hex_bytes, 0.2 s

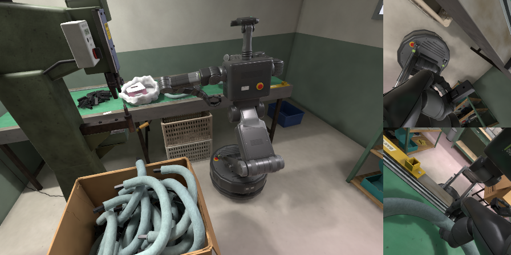R 357 680 1737, -3 99 10, 29 10 -95, 24, tips 17 31 123, 22 70 125, 4 70 124, -13 68 121, -28 87 110. L 182 697 1381, 100 1 -4, 1 -100 -3, 22, tips 16 -27 124, 22 -64 126, 5 -64 125, -12 -57 122, -28 -59 109. Base. Camera 1494, -4 57 82, 100 7 0

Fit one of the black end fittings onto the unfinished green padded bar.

7DE7E576880E8369CFEB27F380180A8008008008008008008067F1801800800800800800800800800800EE5800800800800800800800800800800800800800800800800800800
